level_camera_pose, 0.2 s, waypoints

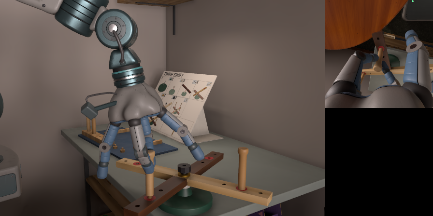R -28 212 578, 21 98 -1, 6 0 100, 10, tips 0 -14 156, 97 0 156, 0 15 156, -98 0 155. Camera 353, 0 17 98, 100 1 0
R493553395521598499506500600010t500500500i500500500m500500500r500500500

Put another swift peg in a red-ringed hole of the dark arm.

R493554395521598499506500600000t500516491m500476484
